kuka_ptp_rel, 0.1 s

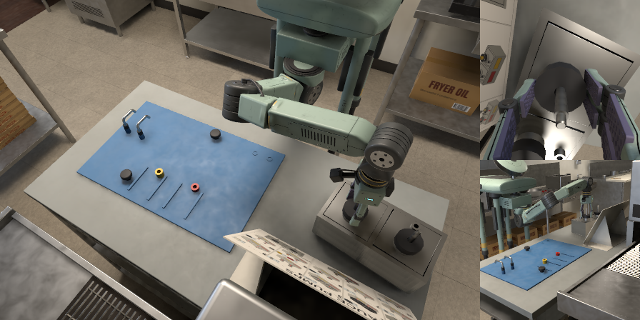R joints 14 119 -76 94 -60 100 161, 588 306 1052, 0 0 -100, -96 -26 0, 57. Torso joints 615. Base. Camera 1031 275 1774, -49 -33 -81, -50 86 -5

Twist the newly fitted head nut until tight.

PTP_REL {A1 -0.03, A2 0.04, A3 -0.03, A4 -0.01, A5 0.01, A6 0.06, A7 0.06}
GRIP(71.9)
